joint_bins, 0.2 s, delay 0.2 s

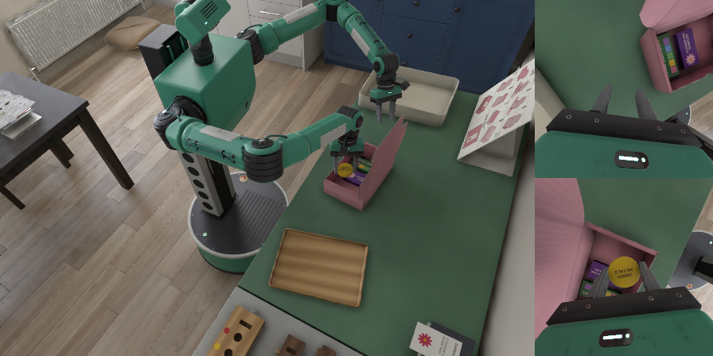R joints 103 13 -109 91 -84 83 -37, 593 -22 117, 7 -19 -98, -92 -38 0, 55. L joints 104 54 -112 98 103 -57 -1, 647 280 125, 21 -30 -93, -65 -75 10, 45. Torso joints 579. Base. Camera 839 -851 1135, -37 52 -77, 88 46 -11

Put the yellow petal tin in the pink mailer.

116 125 122 123 118 119 130 120 128 128 128 129 128 128 128 103 128 128 128 128
